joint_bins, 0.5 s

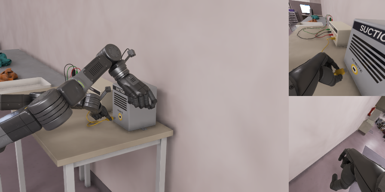R joints 139 48 -109 80 -104 100 -84, 558 -402 294, 25 9 -97, 34 -94 0, 29, tips 15 16 107, 16 78 107, 7 44 74, -10 40 66, -22 39 59. L joints 85 7 -76 67 23 -109 149, 673 104 61, 64 1 -77, 1 -100 0, 7, tips 16 -30 125, 16 -59 126, 7 -44 67, -10 -41 60, -22 -41 54. Torso joints 242. Base. Camera -56 -1349 702, 52 80 -31, 84 -54 2

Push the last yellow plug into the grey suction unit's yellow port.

128 128 128 128 128 128 128 79 128 128 128 128 128 128 128 128 128 128 128 128 128 128 128 128 126 128 124 127 131 127 0 128 128 128 128 128 128 128 128 128 128 128 128 128 128 128 128 128 128 128
